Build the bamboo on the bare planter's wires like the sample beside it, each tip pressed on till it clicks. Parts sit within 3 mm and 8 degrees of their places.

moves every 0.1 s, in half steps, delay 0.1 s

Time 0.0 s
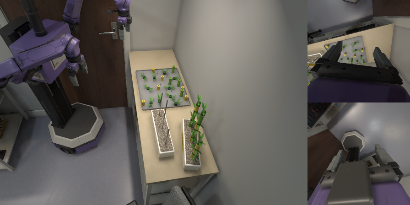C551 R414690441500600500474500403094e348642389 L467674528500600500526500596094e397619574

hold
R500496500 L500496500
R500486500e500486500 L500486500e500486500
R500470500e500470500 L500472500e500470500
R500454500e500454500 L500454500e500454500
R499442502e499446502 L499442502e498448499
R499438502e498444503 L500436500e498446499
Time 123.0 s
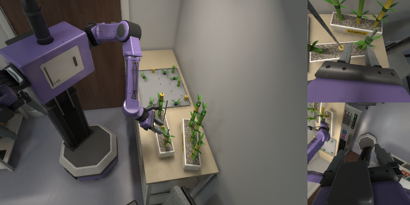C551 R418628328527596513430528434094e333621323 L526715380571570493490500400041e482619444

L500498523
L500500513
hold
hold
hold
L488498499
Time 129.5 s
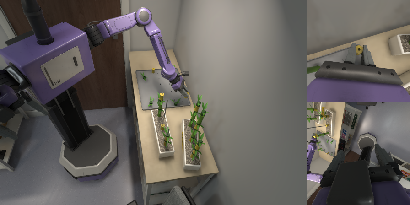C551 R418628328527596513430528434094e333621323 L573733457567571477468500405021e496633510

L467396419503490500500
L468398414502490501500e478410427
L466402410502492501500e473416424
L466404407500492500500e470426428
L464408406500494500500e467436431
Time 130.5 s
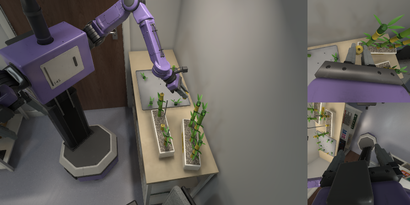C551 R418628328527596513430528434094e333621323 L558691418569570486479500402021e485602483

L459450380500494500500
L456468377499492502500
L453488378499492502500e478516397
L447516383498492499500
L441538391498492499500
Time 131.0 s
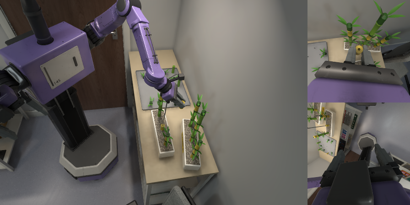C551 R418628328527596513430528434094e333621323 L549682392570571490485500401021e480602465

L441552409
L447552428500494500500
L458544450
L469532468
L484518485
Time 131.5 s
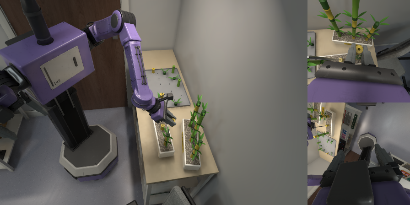C551 R418628327527596513430528434094e333621323 L537691373570571493490501401021e476609446

L492508494
hold
hold
hold
L502506501
L502516501
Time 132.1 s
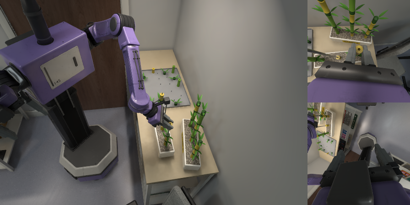C551 R418628328527596513430528434094e333621323 L535693371570571493490500401021e475611444

L502528501
L500540500
L500554500
L500564500
L502556501
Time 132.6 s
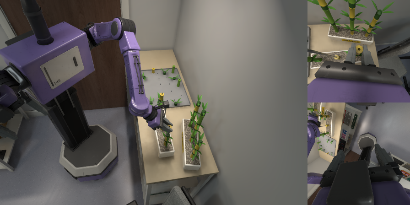C551 R418628328527596513430528434094e333621323 L535701371570571493490500401021e476614442

L500542500500500500515
L500522500
hold
hold
hold
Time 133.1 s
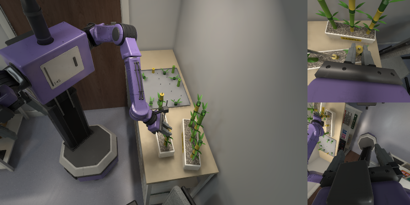C551 R418628328527596513430528434094e333621323 L535708371570571493490500401021e478619439

hold
hold
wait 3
L488496503
L472492504
L451488505e477470497
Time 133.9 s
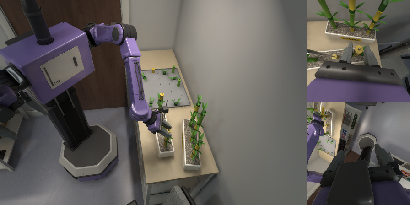C551 R418628328527596513430528434094e333621323 L535708371570571493490500401036e477619439

L439484506500500500504
L447486507500498500500
L461490508500496500500
L474496518500490500500
L480500532500482500500
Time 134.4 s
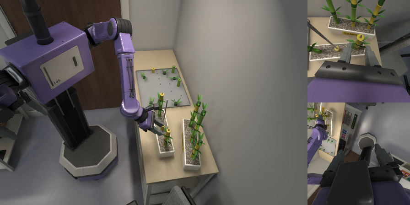C551 R417628328527595513430528434094e333621323 L524705372571571494491500400040e473613439

L477504558500472500500
L473508583500464500500
L471510606500460500500
L471512622500456500500e496472522
L472514630500454500500e498472526
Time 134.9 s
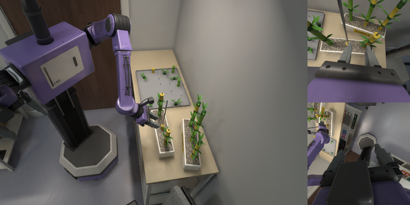C551 R418628327527595513430528434094e333621323 L519706385571570507511500401040e471609441

L473514633502452501500e502476527
L474516632502452501500e507480531
L475516633502454501500
L477516634500454500500
L477516634500452500500
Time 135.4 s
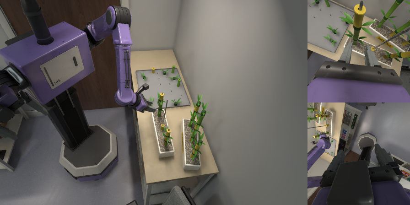C551 R418628328527595513430528434094e333621323 L513709413564571530543500410040e472604447

L480516634502452501500
L482516631502452501500
L485516627502452501500e522496543
L486516623500452500500
L489516618500452500500
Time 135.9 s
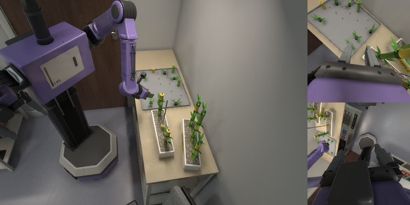C551 R418628328527595513430528434094e333621323 L510713441550571550571500430040e477602457

L492518615502452501500
L493522611502452501500
L493526606502452501500
L493530604500452500500
L492532602501452498500
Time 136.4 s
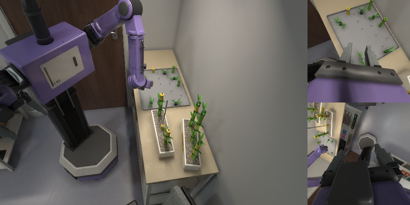C551 R418628328527595513430528434094e333621323 L508717466529571564591500459040e483603468

L489538603501452498500
L487542601500454500500
L484546602500454500500e528532552
L483548603500454500500
L482550602500454500500
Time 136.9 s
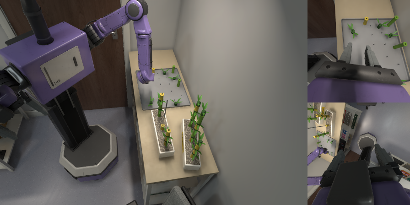C551 R418628328527595513430528434094e333621323 L506726488504571570600500494040e490609480

L480552598502454501500
L479554595502454501500
L480554588500454500500
L481550576500458500500
L486544560500464500500
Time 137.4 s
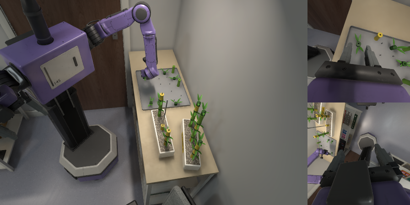C551 R418628328527595513430528434094e333621323 L502737509479571568596500529040e495619493

L488532541501474498500
L494520524501482498500
hold
hold
L500500500
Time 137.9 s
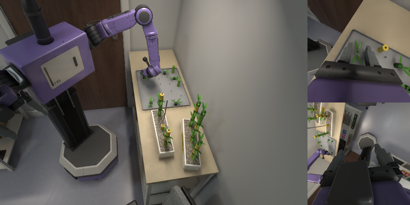C551 R418628328527596513430528434094e333621323 L500744518467570563588500547040e497626500

hold
hold
L499510502
L499522502497500500500
L500534500
L501540498
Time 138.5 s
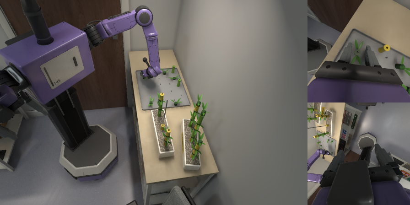C551 R418628328527596513430528434094e333621323 L499746519466571562588500547040e497627501

L500538500500500500500
L500532500
L500520500
hold
hold
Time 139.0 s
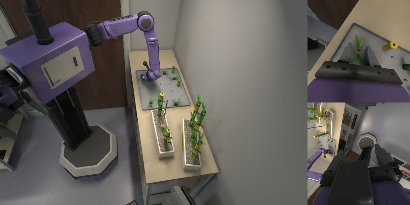C551 R418628328527596513430528434094e333621323 L500753518466571562588500547040e499633500

L499500502500500500477
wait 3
L498500499500500500494
hold
hold
L500500500
hold
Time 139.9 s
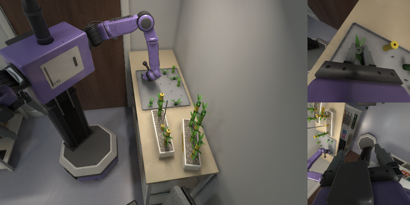C551 R418628328527596513430528434094e333621323 L499753518466571562588500547022e499634500

hold
L500488500
L500476500
L501470498500502500500
L502470494500506500500
L501466483500514500500
L503458467500522500500
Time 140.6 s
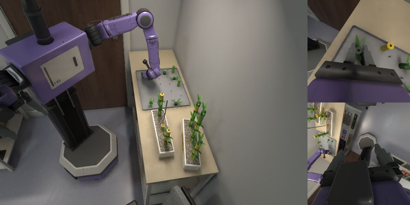C551 R418628328527596513430528434094e333621323 L500749518467571562589500546022e498630500

L503442444500532500500e488444450
L502430426500540500500
L503420411500544500500
L505416402502546501500
L506416401502546501500
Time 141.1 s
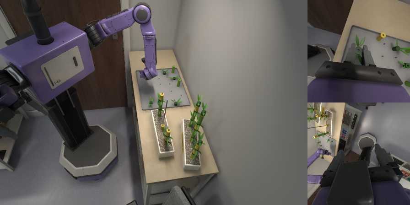C551 R418628328527596513430528434094e333621323 L500736506484571568597500523022e495617491

L507418399502546501500
L508418398500546500500
L508420395500544500500
L509420393500544500500
L512422393500544500500
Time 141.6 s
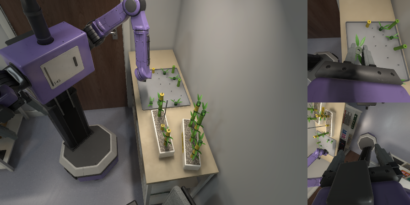C551 R418628328527596513430528434094e333621323 L502718484508571570599500489022e485603479

L515422393500546500500
L515424393500546500500
L518426392500546500500
L522428390500546500500e449468471
L527430390500546500500
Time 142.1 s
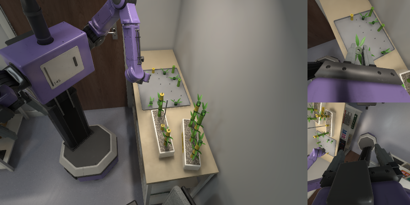C551 R418628328527596513430528434094e333621323 L504701460531571563590500456022e474594472

L530430389500546500500
L535432390500546500500
L537432390500546500500
L542436391500546500500
L545436390498546499500
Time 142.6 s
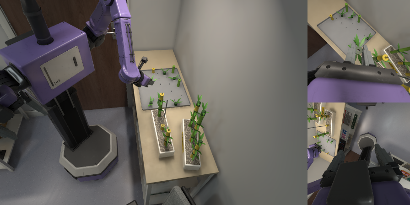C551 R418628328527596513430528434094e333621323 L511686436550571550570501428022e466589467

L549440388498548499500
L553442389498548499500e495502484
L555452390500548500500
L557460395500546500500
L552476406500542500500
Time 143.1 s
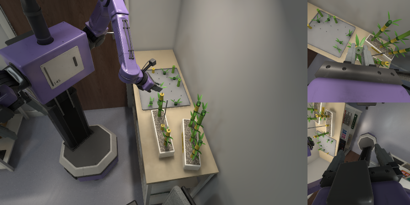C551 R418628328527596513430528434094e333621323 L521673412564571529541501409022e464589464

L547488423498536499500
L536500447498526499500
L526506467498516499500
L515506484
L505504494500504500500
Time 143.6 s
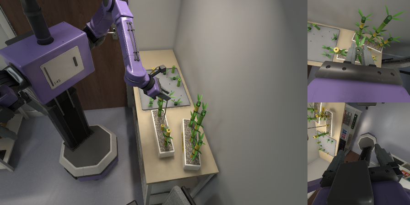C551 R418628328527596513430528434094e333621323 L530670396569571513518501402022e468593460

L501502498
hold
hold
L500508503
L500516503497500500500
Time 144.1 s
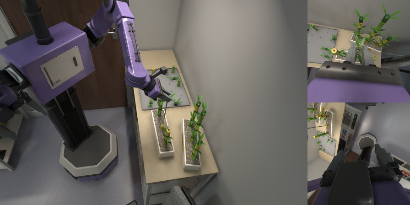C551 R418628328527596513430528434094e333621323 L531671395570571512516501401022e469594460

L500530503
L500542500
L500566500
L500590500e517532465
L500610500e520542458
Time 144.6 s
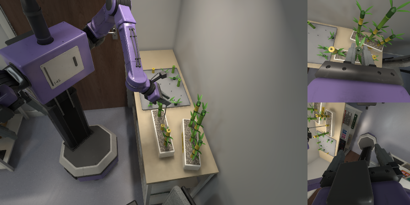C551 R418628328527596513430528434094e333621323 L531680396570571511516500401022e471596458

L500620500e522550452
L500624500
L500624500
L499624502
L499622502500500500500
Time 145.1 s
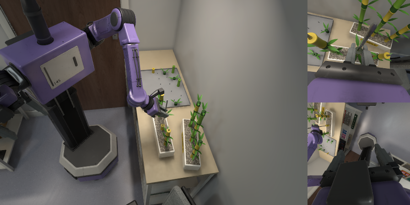C551 R418628328527596513430528434094e333621323 L531706395570571511516500401022e476607448

L499610502
L500592500
L500566500
L497544500500500500519
L499522502
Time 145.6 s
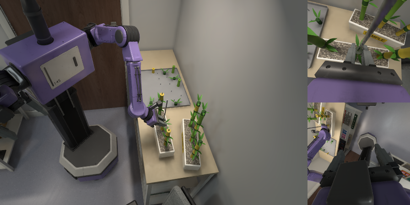C551 R418628327527596513430528434094e333621323 L531727395570571512516500401027e480621441

hold
hold
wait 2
L491498498
L480498497
L464498497e483488489
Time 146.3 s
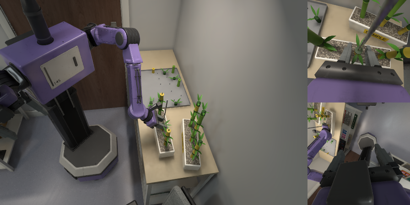C551 R418628328527596513430528434094e333621323 L531728396570571512516500401041e480623440

L455498503
L459498514
L472498526
L483498535
L491500538
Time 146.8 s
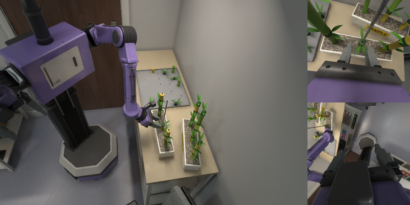C551 R418628327527595513430528434094e333621323 L523728397570571511516500401041e478620439

L495500536500500500500
L497500530
L497500520
hold
hold
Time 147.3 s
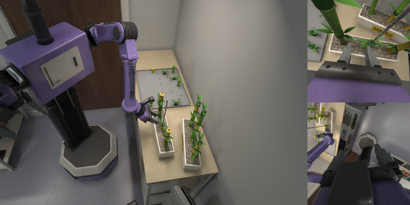C551 R418628328527596513430528434094e333621323 L522728404570571511516500401041e478617441

L500500500500500500477
L500500500
hold
hold
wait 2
L490498497
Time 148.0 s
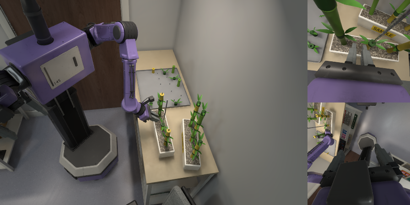C551 R418628328527596513430528434094e333621323 L522728404570571511516500401018e478617442

L479494494500500500522
L472492494500498500500
L473490499500496500500
L475486513500492500500
L479478534500484500500
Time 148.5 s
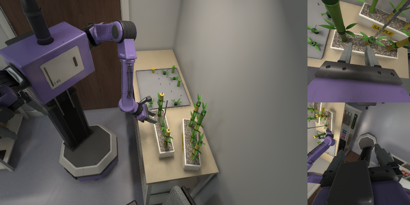C551 R418628328527596513430528434094e333621323 L518727404570571512517500401040e477616441

L482468562500476500500e493464522
L485460587500470500500
L489454608500464500500
L494452619500462500500
L499454626502462501500
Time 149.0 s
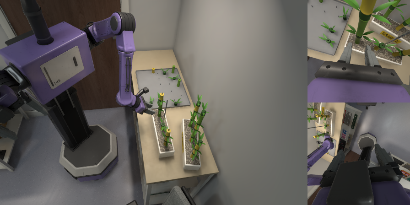C551 R418628327527595513430528434094e333621323 L514720417567571523533499406040e476608447

L505456628502464501500e502454572
L511462630502464501500e500458576
L516466629500466500500
L523472630500468500500
L532476629501470498500
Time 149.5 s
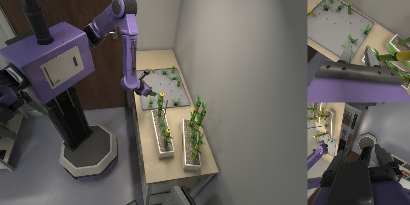C551 R418628328527595513430528434094e333621323 L515711444558571540557500418040e477599463

L540484627503472500500
L546490627503474500500e503488568
L553496624502478501500e503494561
L557502623500480500500
L561508621500484500500
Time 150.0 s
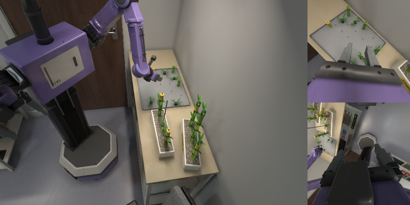C551 R418628328527595513430528434094e333621323 L524707471549571551572500431040e478595479

L562514622501486498500
L566520620501490498500
L566526620501492498500
L565532619501494498500e525532542
L560538618e527538541
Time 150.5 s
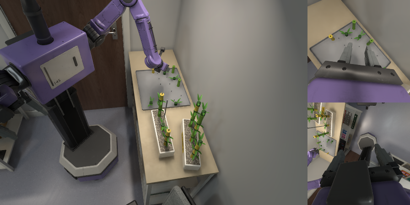C551 R418628328527595513430528434094e333621323 L537711497543571555579500439040e481599492

L558544618e529544540
L555552616
L551560613
L549566606
L543568594502500501500
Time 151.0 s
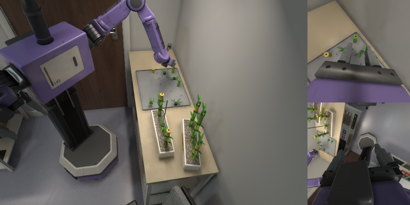C551 R418628328527595513430528434094e333621323 L550721521542571556580499440040e487608501

L538564578
L530552553500498500500
L521538534
L512520517501498498500
hold
